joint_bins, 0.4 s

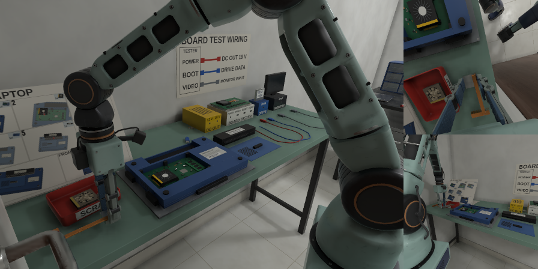R joints -5 29 17 96 -10 55 -44, 515 155 48, 1 0 -100, -94 34 -1, 35. Torso joints 231. Base. Camera 122 442 440, 44 -80 -42, -87 -49 3

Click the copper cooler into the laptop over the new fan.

150 110 128 136 135 137 104 0 128 128 128 128
